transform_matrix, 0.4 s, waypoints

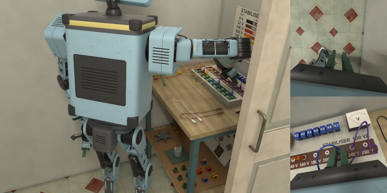R 505 -544 892, 34 -44 -83, -78 -62 1, 11. L 34 288 474, -15 21 -97, 88 47 -4, 20. Base. Camera -1054 -537 1682, 80 30 -52, 34 -94 -2
right matrix: 0.523 -0.781 0.342 0.505 -0.642 -0.625 -0.444 -0.544 0.561 0.013 -0.828 0.892; gripper: 0.011
left matrix: -0.443 0.884 -0.152 0.034 0.859 0.467 0.210 0.288 0.257 -0.038 -0.966 0.474; gripper: 0.020
base: 0.000 0.000 0.000

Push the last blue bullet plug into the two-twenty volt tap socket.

right matrix: 0.523 -0.781 0.341 0.505 -0.643 -0.625 -0.443 -0.544 0.559 0.013 -0.829 0.887; gripper: 0.000
left matrix: -0.443 0.883 -0.153 0.034 0.859 0.467 0.211 0.288 0.258 -0.038 -0.966 0.474
